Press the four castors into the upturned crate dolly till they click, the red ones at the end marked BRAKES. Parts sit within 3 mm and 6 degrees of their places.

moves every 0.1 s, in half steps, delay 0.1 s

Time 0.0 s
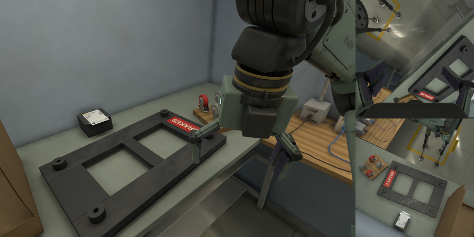C530 R525556313497599511401495512120e597537345

hold
B503500496
B510500486
B519500471
B529499457
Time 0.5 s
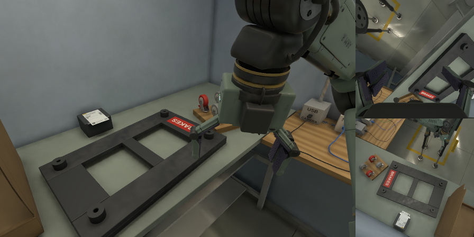C530 R525556317497599511401495515120e597537347

B537498445
B543498436
B547498431
B550497426
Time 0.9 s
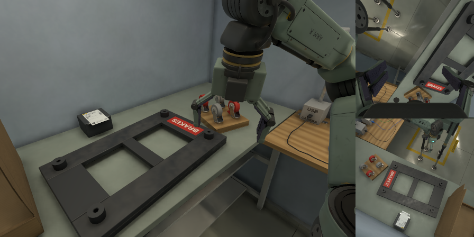C530 R528556343499599511405495531120e603537359

B550497426
B547497430
B543498436
B536498446
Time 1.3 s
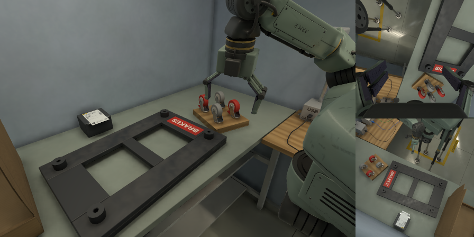C530 R538556375501599511414495550120e615537375

B528499457
B520499470
B510500484
hold
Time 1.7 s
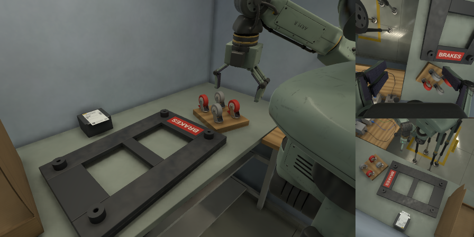C530 R546556392502599511420495560120e624537384

hold
hold
hold
hold
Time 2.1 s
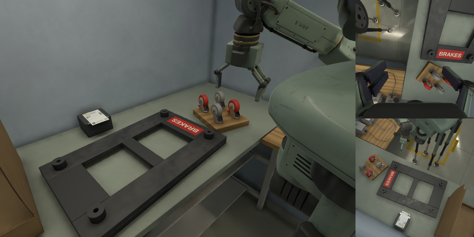C530 R546556391503599511420495560120e625537384

hold
R501504506500486500460
R501508514500470498460e501512512
R502512522502450496460e503516512
R503516530503432494460e505522514
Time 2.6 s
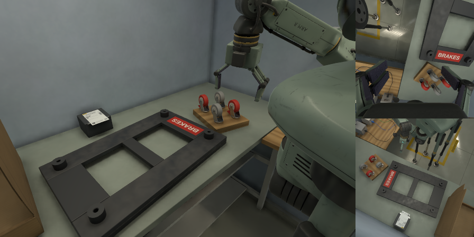C530 R546557393502599511415496552114e625539385

R504520536503418492460e506528519
R502522538503414492464e506530521
R502522538505412491500e506530519
R504522538507412489500e506532518
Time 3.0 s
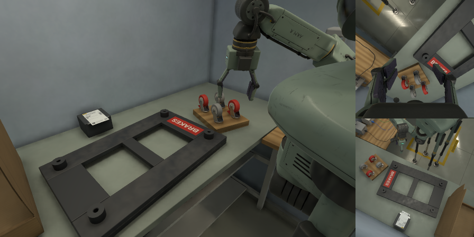C530 R547561400500599514400500499080e626544389

R504520538507410489500e504532518
R504522538507410487500e505528514
R502522538507412487500e516512494
R502520536507414487500e523492473
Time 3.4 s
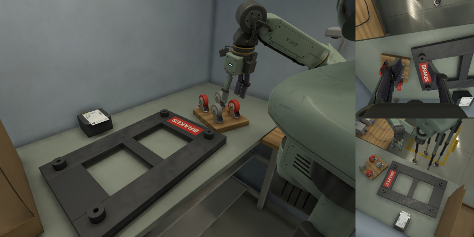C530 R548565408497598517421509439062e627551393

R504520538509414487500e521492474
R504520538511410487500e517506488
R504522538511412485500e510520503
R504522538510412483500e509520505
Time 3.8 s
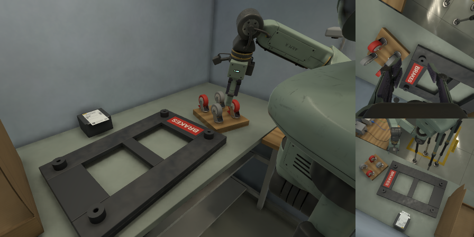C530 R548570416495598521473519406062e631551389

R504522538510412483500e510512497
R504520538510414483500e510518501
R504520538512414483500e510514499
R502522538512414483500e507520505
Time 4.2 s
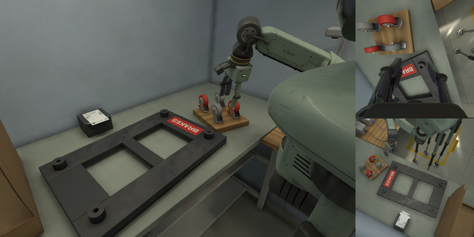C530 R549574424493597524536525410062e633554390

R504520538512414481500e507520505
R504520538514414480500e506516501
R502522538514414478500e505522508
R504522536514416478500e506518503
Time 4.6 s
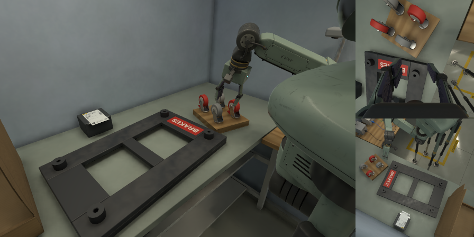C530 R550579432490596527585523452062e634558390

R502522538516416478500e506512499
R504518538516418478500e506520503
R503516532514428480500e501528512
R503514526511444485500e501528512
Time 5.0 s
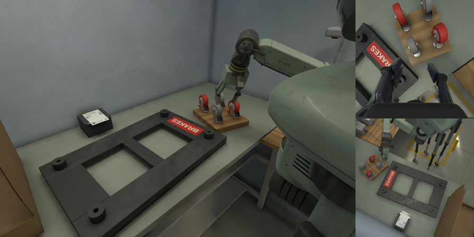C530 R550583440487595530599510511062e635562391

R502510516507464489500e501514506
R501504508505480493500
R500502502504492498500
hold
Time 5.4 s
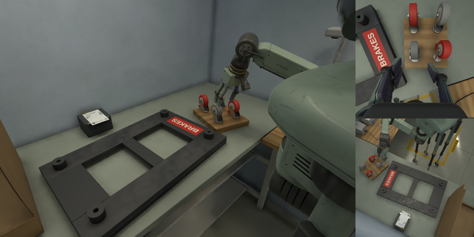C530 R551585444486594531592500540062e635566393

R500500500
hold
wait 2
R498516504
R495534511
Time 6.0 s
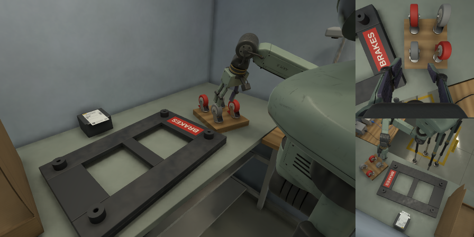C530 R551585444486594532591500540062e635566393

R492558519
R488570523
R488574523
R490564521500500500460
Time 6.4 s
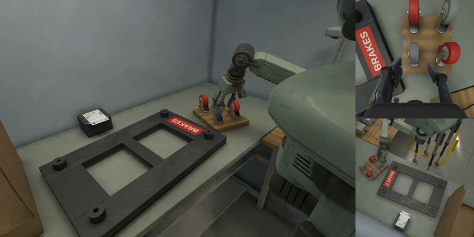C530 R549596447486594532592500540062e635571395

R493548515500500500460
R495532511500500500460
R499516506500500500460
R498508502500500500460
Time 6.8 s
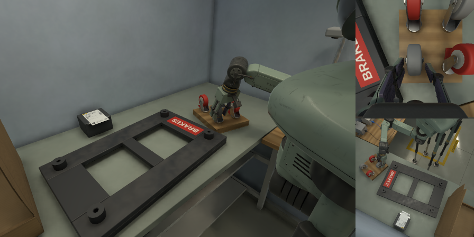C530 R548607451486594531592500540047e635576396

R500504500500500500461
R500500500
R500486500
R500468500
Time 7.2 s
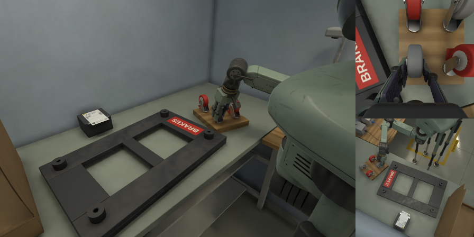C530 R547608451486594531592500540033e635577397

R500444500
R500430500
R500440500
R500460500
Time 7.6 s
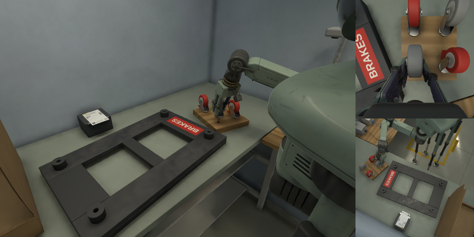C530 R547598451486594531591500540033e633571397

R500482500
hold
hold
R489498487500496500500
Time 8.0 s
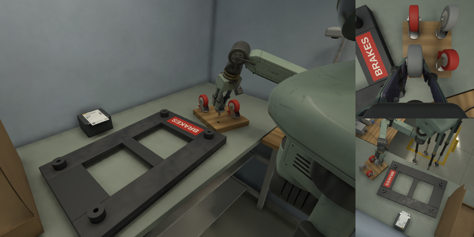C530 R547593451486594531592500540033e632569397

R475498470500492500500
R455496448500488500500
R441494432500484500500
R432494421500482500500
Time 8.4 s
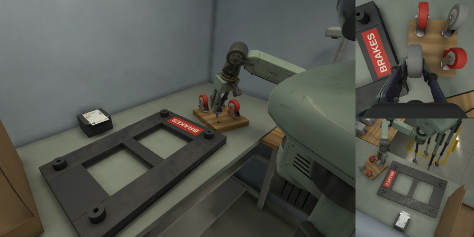C530 R542593445485594530589500545033e631568398

R427494417500480500500
R427494417498480502500
R429494419498482502500
R429494419498480500500
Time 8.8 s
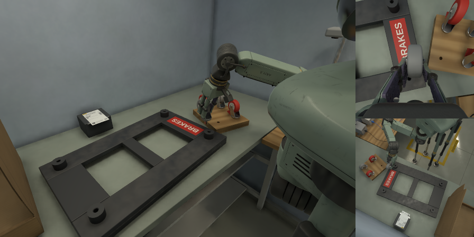C530 R528592428481594529582500557033e624564402

R427494417500480500500
R425494417500480500500
R427494417500480502500
R427494417498480502500
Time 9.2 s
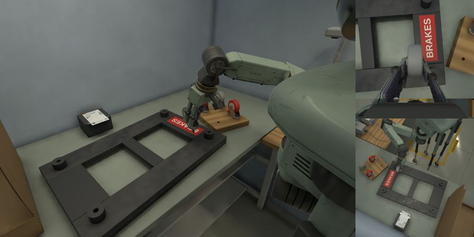C530 R512591411477594526574499567033e612559407

R427494415500480500500
R427494415500480500500e404488526
R429494417500482500500e396506529
R430494421498482502500
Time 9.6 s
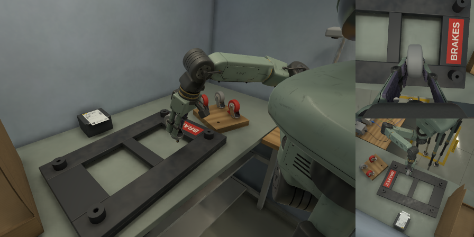C530 R497590393474594522563499577033e595553412

R427494419498480502500e395498511
R427492417500480500500e388502507
R429496417500480500500e391498497
R429496419500480502500
